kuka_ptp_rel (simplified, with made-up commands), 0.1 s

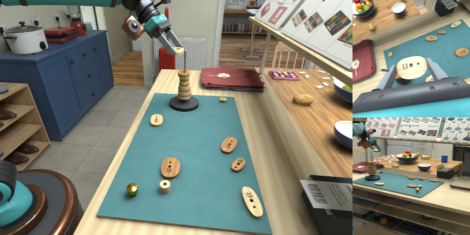R joints -24 1 92 -32 59 -127, 755 197 282, 62 -22 -75, -33 -94 0, 77. Camera 717 -580 461, 5 85 -52, 100 -5 0

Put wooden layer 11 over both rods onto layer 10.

PTP_REL {A1 -0.92, A2 1.09, A3 -1.32, A4 0.68, A5 -1.10, A6 -1.83}
GRIP(66.9)
